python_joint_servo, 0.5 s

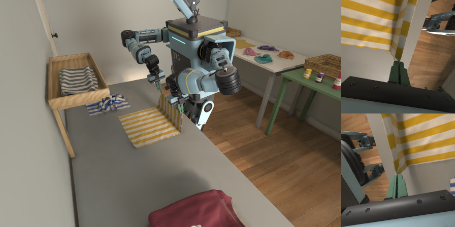R joints 97 19 -108 125 91 -72 13, 223 -44 960, -22 0 -98, 98 2 -22, 2. L joints 100 68 -115 139 86 -79 -19, 224 277 961, -21 0 -98, -98 -1 21, 2. Torso joints 516. Base. Camera 715 1145 1611, -36 -75 -56, -90 44 0
right.servo_j([1.691, 0.339, -1.879, 2.185, 1.594, -1.265, 0.225])
right.gripper.move(0.002)
left.servo_j([1.753, 1.187, -1.999, 2.429, 1.495, -1.378, -0.336])
left.gripper.move(0.002)
torso.move(0.516)
base.move(0.000, 0.000, 0.000)

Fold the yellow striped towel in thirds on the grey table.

right.servo_j([1.598, 0.328, -1.942, 2.029, 1.613, -1.220, 0.074])
right.gripper.move(0.000)
left.servo_j([1.676, 1.083, -2.070, 2.257, 1.506, -1.296, -0.419])
left.gripper.move(0.000)
torso.move(0.515)
